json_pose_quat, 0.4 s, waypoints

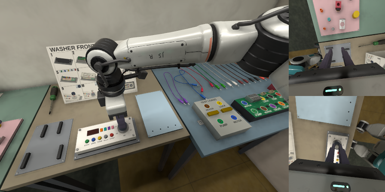R 378 98 79, 0 1 -100, -95 -31 0, 16. L 299 468 148, 0 0 -100, 95 31 0, 38. Base. Camera 151 3 448, 71 3 -70, 4 -100 0
{"right": {"position": [0.378, 0.098, 0.079], "rotation": [0.003, -0.810, 0.586, 0.001], "gripper": 0.016}, "left": {"position": [0.299, 0.468, 0.148], "rotation": [0.002, 0.586, 0.810, 0.001], "gripper": 0.038}, "base": [0.000, 0.000, 0.000]}

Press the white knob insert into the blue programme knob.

{"right": {"position": [0.378, 0.098, 0.070], "gripper": 0.000}, "left": {"position": [0.300, 0.468, 0.147]}}
